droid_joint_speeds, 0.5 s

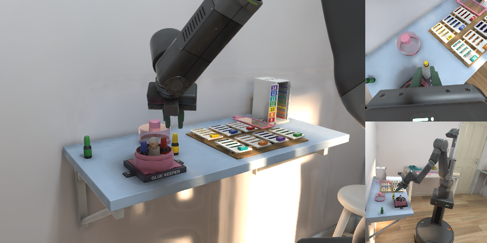R joints 39 34 103 -55 36 -78, 370 -438 99, -6 -56 -82, -99 12 -1, 21. Torso joints 441. Camera 400 375 333, -6 -96 -27, -100 6 1

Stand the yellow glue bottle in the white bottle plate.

[0.07, 0.11, -0.03, -0.07, -0.07, 0.02, 0.68, 0.000]
